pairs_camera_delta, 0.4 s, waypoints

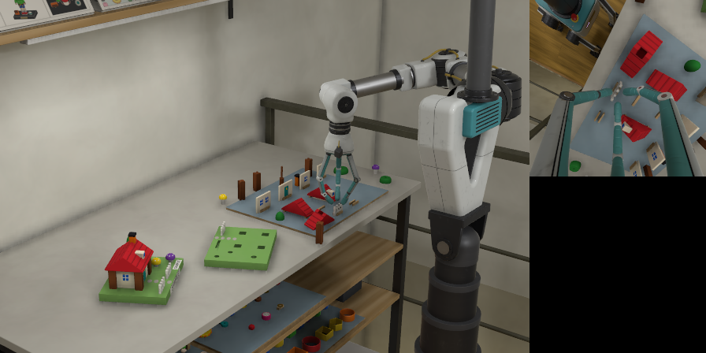R 207 65 2396, 0 93 36, -81 -22 55, 24, tips 0 -19 200, 16 9 199, -16 9 200. Base. Camera 1001, 0 -93 -37

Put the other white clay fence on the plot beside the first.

position x=+1 y=+18 z=+6 rotation rx=+0.4 ry=+0.5 rz=+0.2 grip=+1 thumb thumb_x=+0 thumb_y=+0 thumb_z=+0 index index_x=+1 index_y=+1 index_z=+0 middle middle_x=-1 middle_y=+0 middle_z=+0 | base forward=+0 left=+0 turn_left=+0.0
